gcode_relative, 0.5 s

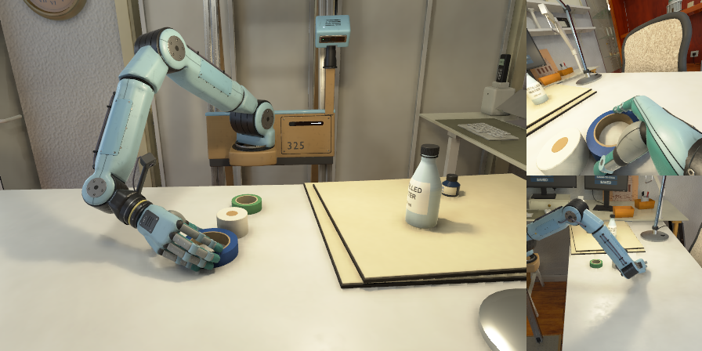R 834 -125 23, -22 79 -58, 91 38 18, 96, tips 15 -10 123, 20 98 126, 4 112 123, -13 110 121, -28 101 104. Camera 1497 8 401, -94 -3 -34, -2 100 -3

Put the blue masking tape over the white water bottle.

G91 G1 X5.0 Y-2.3 Z35.0 A0.0 B0.0 C0.0 S86.9
M100 (thumb) -0.7 -1.1 0.0
M100 (ring) 0.1 -0.5 -0.2
